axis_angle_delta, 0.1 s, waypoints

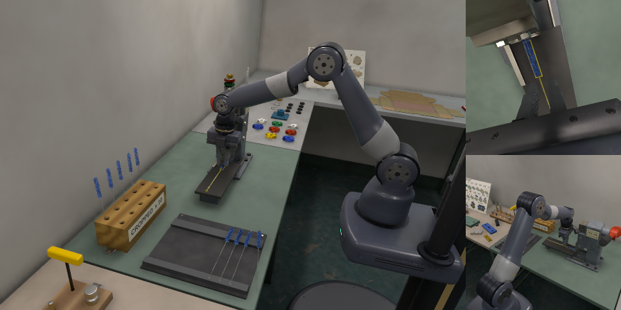R 602 -61 82, 0 -1 -100, -100 4 0, 18. Base. Camera 330 963 660, 20 -87 -46, -96 -26 6

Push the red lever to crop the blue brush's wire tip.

position: -3.2 0.2 3.0; rotation: 0.34 -0.22 0.91 0.7
base: 0.0 0.1 0.0
